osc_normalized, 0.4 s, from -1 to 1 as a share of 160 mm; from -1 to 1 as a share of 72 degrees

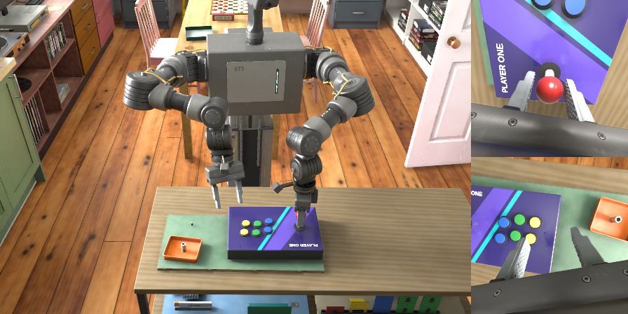R 592 -127 177, 37 11 -92, 28 -96 0, 61. L 603 101 106, 0 0 -100, -98 20 0, 43. Base. Camera 1668 -172 1149, -80 5 -60, 6 100 0

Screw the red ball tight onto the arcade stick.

[0.000, 0.000, 0.000, 0.000, 0.000, 0.000, -0.10, 0.001, 0.000, 0.001, 0.001, -0.001, 0.660, 0.22, 0.000, 0.000, 0.000]
